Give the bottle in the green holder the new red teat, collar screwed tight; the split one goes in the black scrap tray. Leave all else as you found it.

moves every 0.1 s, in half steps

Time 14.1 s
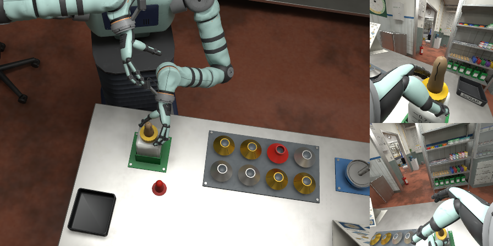C564 R490731401576558470455513411081t513490603i518589604m503590605e395703428 L487805385435558451440500580072t512503604i518419605m503419605e554822459

L505494496502600501500t500499500i500501500
L503494497502596501500
L504492493501590502500e564398468
L504492486501586502500e508442458
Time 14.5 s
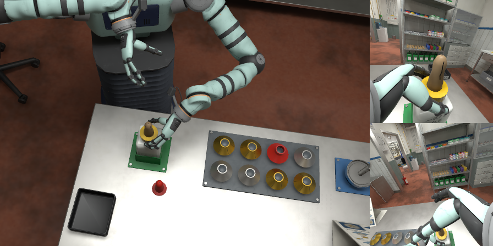C564 R491731401576558470455513411081t513490603i518589604m503590605e395703428 L488805386420559508509499600070t512502604i518420605m503420605e578799454

L502492485501586502500e461480445
L495492491501590504500e430484427
L491492497499596504500e407466413
L491492498499584502500e404454418
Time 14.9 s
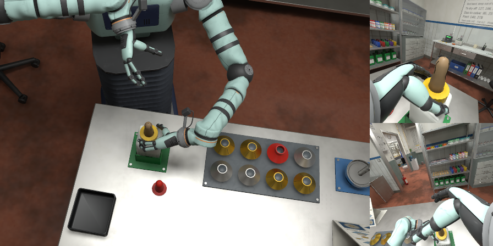C564 R491731401575558470455513412081t513490603i518589604m503590605e395703428 L488804385447557562576500565070t512502604i518420605m503420605e565793439

L492492500498564501500e414456436
L496494501498538501500e438474460
L499496502499516498500
L501498504
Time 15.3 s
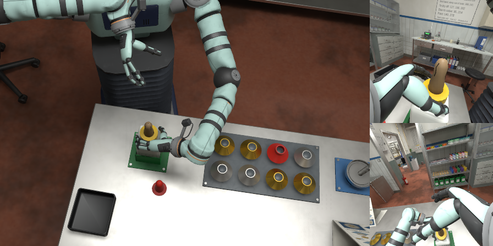C564 R490731401576558470455513411081t513490603i518589604m503590605e395703428 L488804385463557573590500545070t512502604i518420605m503420605e552787430

hold
L501498504500498500500
hold
Lt500495500i500504500m500504500
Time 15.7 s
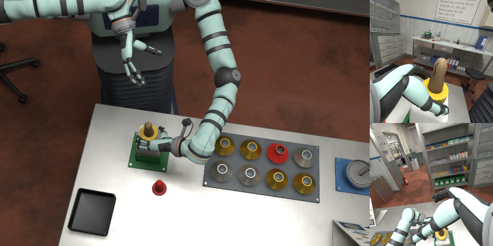C564 R490731401576558470455513411081t513490603i518589604m503590605e395703428 L488804385463557573589500545069t512502604i518420605m503420605e553787430

Lt500494500i500506500m500505500
Lt500494500i500506500m500505500
Lt500494500i500506500m500505500
Lt500494500i500506500m500505500
Lt500499500i500501500m500500501
Lt500493500i500504500m500501500
Lt501488500i500507500m500503500
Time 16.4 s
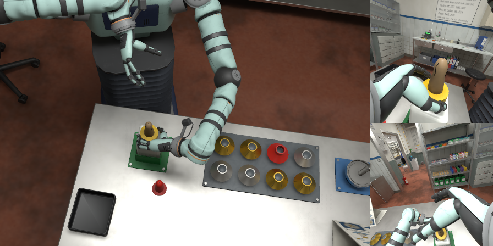C564 R490731401576558470455513411081t513490603i518589604m503590605e395703428 L488804385463557573589500545057t512495604i518427605m503425606e553787430

L501498502500496500500t501484499i500509500m500505499
L501498502500484500500
L501498504500466500500t501485499i499511500m500506499
L504498507500446500500
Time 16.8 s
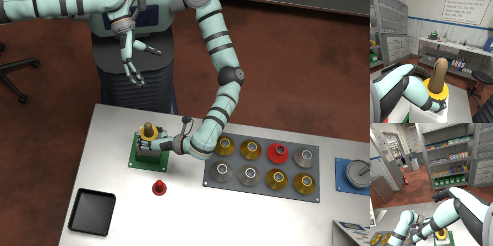C564 R490731401576558470455513411081t513490603i518589604m503590605e395703428 L488804385454557568582500557055t513494604i518427605m503426605e558791433

L507498508500432500500
L507498508500426500500
L505500509500426500500e561524565
L503500510500426500500e550516556
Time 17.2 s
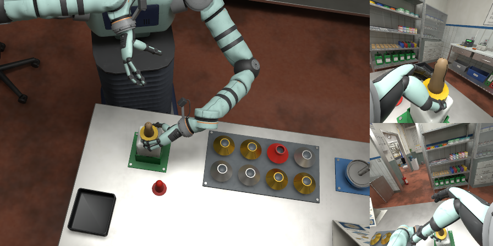C564 R490731401576558470455513411081t513490603i518589604m503590605e395703428 L488804385426558534541500591055t513494604i518427605m504426605e574798448

L502500512500428500500e531520547
L500500513500428500500e501542537
L497500511501426502500e469564528
L495500512501426502500e441576520
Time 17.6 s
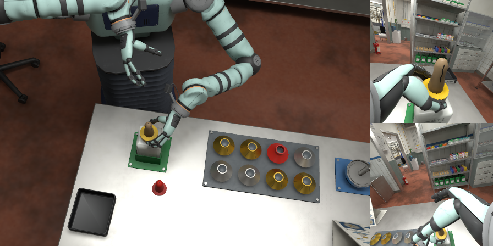C564 R490731401576558470455513411081t513490603i518589604m503590605e395703428 L488804386419558490487500599055t513494604i518427605m504426605e575806457

L495498510500426500500e414578511
L494498508500424500500e391574506
L494498508500424500500e371568503
L493498506500424500500e356558508
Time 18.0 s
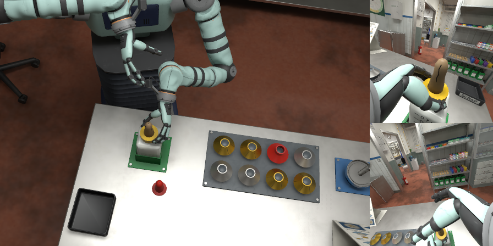C564 R490731401576558470455513411081t513490603i518589604m503590605e395703428 L488804386433557452442500581055t513494604i518427605m503426605e552822458

L493498506500428500500e355540512
L494498508499442498500e384520512
L496498507501458498500e419506508
L497498505502478499500
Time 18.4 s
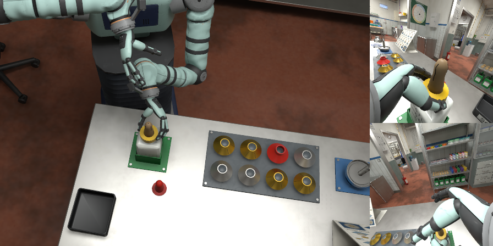C564 R490731401576558470455513411081t513490603i518589604m503590605e395703428 L488804386463557427411500545055t513494604i518428606m503426605e527828460

L499498502500492500500
L501498502
hold
Lt500489500i500507500m500504500
L501498502500502500500t500497500i500502500m500501500
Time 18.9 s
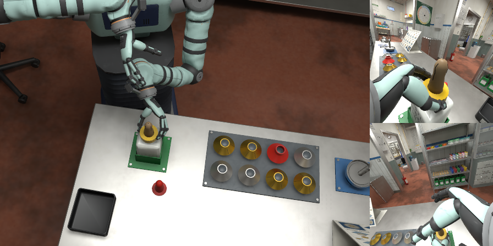C564 R490731401576558470455513411081t513490603i518589604m503590605e395703428 L488804386468557425408500539055t513494604i518428606m503426605e526828461

Lt500501500i500499500m500499500
L501498502500502500500t500501500i500499500m500499500
L501498502500508500500t500502500i500498500m500498500
L504498501500526500500t500502500i500498500m500497500
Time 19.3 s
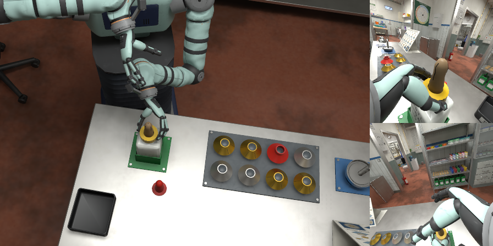C564 R490731401576558470455513411081t513490603i518589604m503590605e395703428 L488804386465558426410500543059t513496604i518425605m503425605e527828460

L506498498500546500500t500507500i500494500m500494500e594486486
L507498496500570500500t500506500i500495500m500496500
L509498495501590502500t500504500
L507496496502598501500
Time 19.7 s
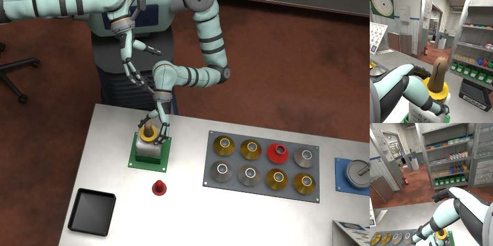C564 R490731401576558470455513411081t513490603i518589604m503590605e395703428 L488804385434558452442500581070t513502604i518420606m503420605e556820458

L505496496502600499500
L503494495501596502500
L504492493501590504500t500499500
L504492486501584502500e508438456
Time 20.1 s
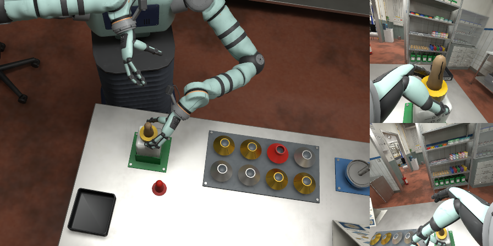C564 R491731401576558470455513411081t513490603i518589604m503590605e395703428 L487805386419558510511499599070t513502604i518420606m503420605e579797453

L502492485501582502500e457486448
L495492491501588502500e427492430
L491492497499594502500
L489492499499584502500
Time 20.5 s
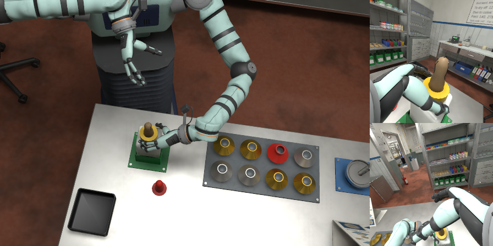C564 R491731401575558470455513411081t513490603i518589604m503590605e395703428 L488804385442557558570499571069t513501604i518420606m503420605e565793438

L492492500499564502500
L497496503500538500500
L499498504499516498500
hold
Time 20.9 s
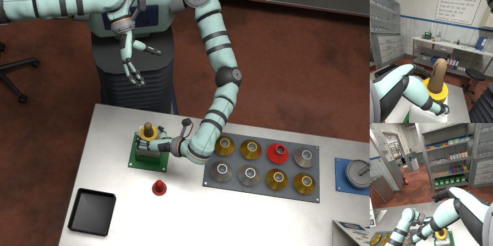C564 R490731401576558470455513411081t513490603i518589604m503590605e395703428 L488804385463557573589500545069t513501604i518420606m503420605e553786429

hold
hold
hold
Lt500496500i500503500m500504500
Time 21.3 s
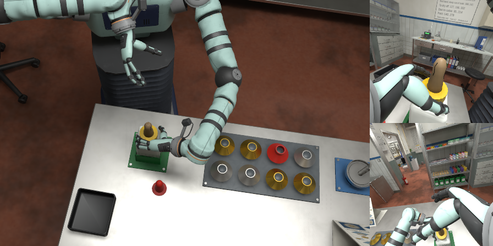C564 R490731401576558470455513411081t513490603i518589604m503590605e395703428 L488804385463557573590500545069t513501604i518420606m503420605e553786429

L501496502t500495500i500504500m500505500
Lt499495500i500504500m500505500
Lt499495500i500504500m500505500
Lt500495500i500504500m500499500
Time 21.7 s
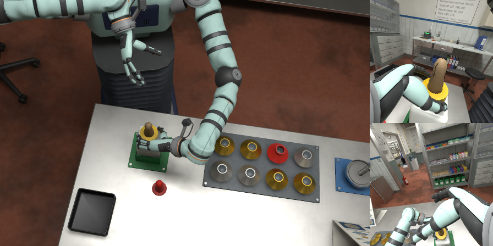C564 R490731401576558470455513411081t513490603i518589604m503590605e395703428 L488804385463557573589500545059t513496604i518424605m503425605e553786429

Lt500495500i500504500m500499500
Lt500501500i500504500
Lt500496500i500502500m500502500
Lt500491500i500505500m500504500
Lt501485499i499508500m500506500
L499498502500496500500
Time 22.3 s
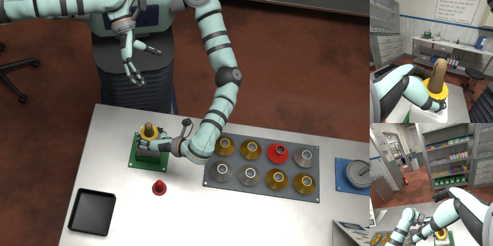C564 R490731401576558470455513411081t513490603i518589604m503590605e395703428 L488804385463557573589500545055t513493604i518427605m503426605e553786429

L501498502500482500500t501485499i500510500m500506500
L503498503500466500500m500506499e541534532
L506498507500446500500
L507498508500432500500
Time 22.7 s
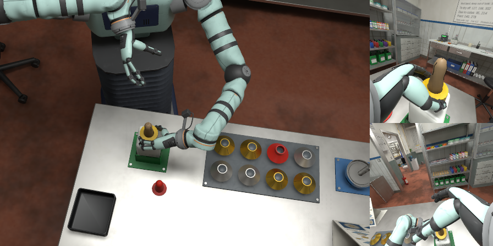C564 R490731401576558470455513411081t513490603i518589604m503590605e395703428 L488804385442558558570500571054t513493604i519427606m503426605e563792437

L507498508500428500500
L504498507500426500500
L503500510500426500500e552510555
L502500512500426500500e531518547
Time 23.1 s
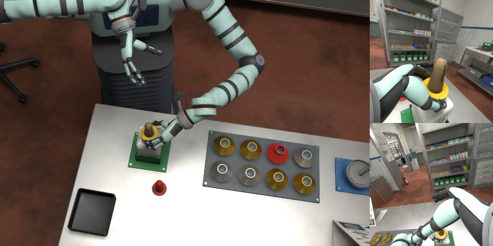C564 R490731401576558470455513411081t513490603i518589604m503590605e395703428 L488804385422558523528500596054t513493605i519427606m504426605e577796451

L499500511500428500500e503540537
L497498509501428502500e470566526
L497498509501426502500e441580518
L497498509500424500500
